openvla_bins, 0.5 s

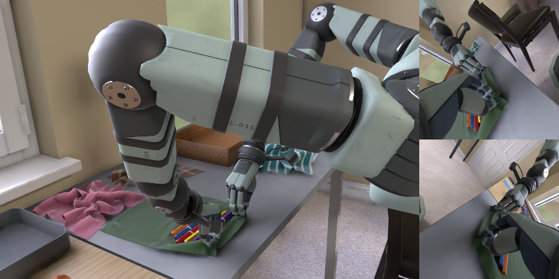R 75 165 908, -3 97 25, -57 19 -80, 0, tips 14 38 101, 19 47 104, 6 46 104, -9 36 47. L 3 208 796, 10 91 41, -46 41 -79, 0, tips 13 -36 102, 17 -48 104, 4 -46 104, -10 -44 102. Base. Camera 1223, -4 -94 -33

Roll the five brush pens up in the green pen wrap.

154 131 110 128 130 129 0 128 128 128 128 128 128 128 128 128 128 128 128 151 130 111 128 132 129 0 128 128 128 128 128 128 128 128 128 128 128 128 128 128 128
